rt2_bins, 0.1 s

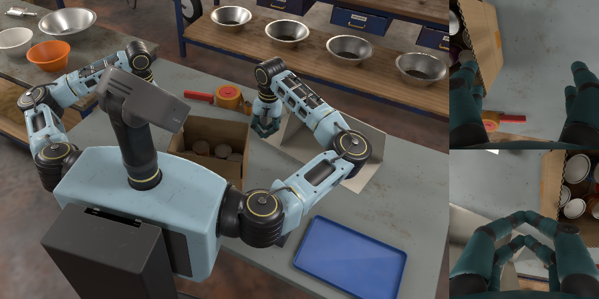R 497 -159 1016, 0 0 -100, -9 100 0, 0, tips 19 -3 130, 19 6 131, -19 5 130, -19 -4 130. L 463 220 1017, -1 0 -100, -9 100 0, 112, tips 19 66 131, 19 -66 131, -19 -66 131, -19 67 131. Base. Camera -348 -299 1839, 65 21 -73, 30 -95 -1

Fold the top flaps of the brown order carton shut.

0 128 128 128 128 128 128 254 128 128 128 128 128 128 128 128 128 128 128 128 128 128 128 128 128 128 1 128 128 128 128 128 128 128 128 128 128 128 128 128 128 128
